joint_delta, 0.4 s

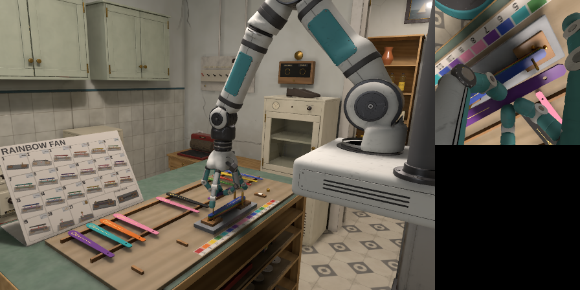R joints -3 31 125 -1 25 3, 476 23 107, 0 -1 -100, 100 2 0, 14, tips 0 -15 133, 94 -31 143, 9 13 132, -8 12 133, -97 -32 142. Torso joints 820. Base. Camera -70 803 480, 58 -79 -21, -81 -59 2

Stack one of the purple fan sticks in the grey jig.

R498509494488502509486t500504498i500500500m499497498r500496498l496499496 B500500500
